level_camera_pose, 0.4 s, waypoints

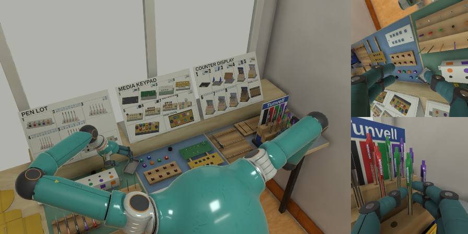R 583 1130 1282, 22 0 97, 97 -3 -22, 6, tips 0 -11 145, 12 12 146, -12 11 147. L -223 1024 966, 44 86 23, -88 47 -7, 50, tips 0 34 145, 12 -33 147, -12 -32 146. Base. Camera 1259, 0 63 78, 100 0 0
R646782570522500597597497478006t500500500i500500500m500500500 L444756491544586523412547493050t500500500i500500500m500500500 B500500500

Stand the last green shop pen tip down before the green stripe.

R646783572522500597597497478000t500509496i500493497m500491496 L444756492544586524412547493050i500501500 B499499500
